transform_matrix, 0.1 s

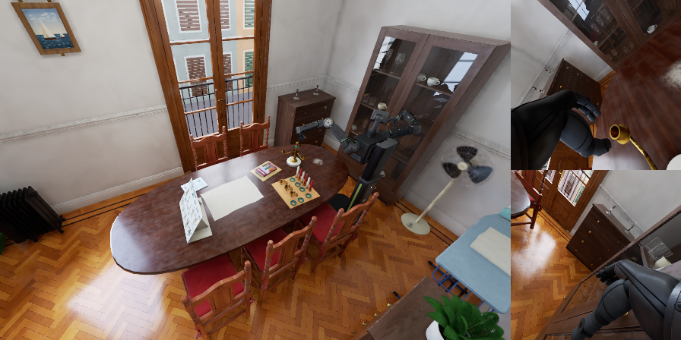R 215 -645 342, 0 0 -100, 100 0 0, 81, tips 13 -10 103, 18 89 104, 3 90 105, -11 90 102, -24 88 86. L 602 299 219, 15 2 -99, -34 94 -3, 38, tips 12 -14 104, 20 -65 105, 5 -65 105, -8 -34 55, -18 -33 50. Base. Camera -795 1778 1497, 63 -41 -66, -52 -85 3
right matrix: 0.000 1.000 -0.002 0.215 1.000 0.000 0.002 -0.645 0.002 -0.002 -1.000 0.342; gripper: 0.081; thumb: 0.013 -0.010 0.103; index: 0.018 0.089 0.104; middle: 0.003 0.090 0.105; ring: -0.011 0.090 0.102; little: -0.024 0.088 0.086
left matrix: -0.929 -0.338 0.150 0.602 -0.338 0.941 0.021 0.299 -0.148 -0.032 -0.988 0.219; gripper: 0.038; thumb: 0.012 -0.014 0.104; index: 0.020 -0.065 0.105; middle: 0.005 -0.065 0.105; ring: -0.008 -0.034 0.055; little: -0.018 -0.033 0.050
base: 0.000 0.000 0.000

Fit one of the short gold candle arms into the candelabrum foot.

right matrix: 0.000 1.000 -0.002 0.215 1.000 0.000 0.001 -0.645 0.001 -0.002 -1.000 0.343
left matrix: -0.928 -0.341 0.149 0.601 -0.342 0.939 0.022 0.299 -0.148 -0.031 -0.989 0.269; gripper: 0.039; thumb: 0.012 -0.013 0.104; ring: -0.008 -0.034 0.054
